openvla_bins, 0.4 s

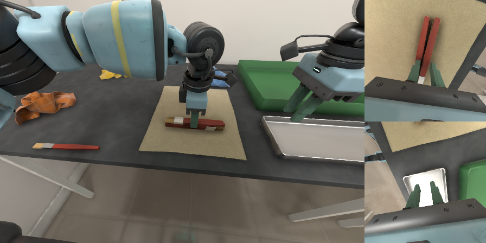R 283 -23 308, 0 70 72, 10 -72 69, 26. L 38 -4 389, 0 69 72, -9 72 -69, 26. Base. Head 6 46. Camera 311, 0 -70 -72

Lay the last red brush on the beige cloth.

128 128 128 128 128 128 60 128 124 123 128 128 128 60 128 128 128 128 128
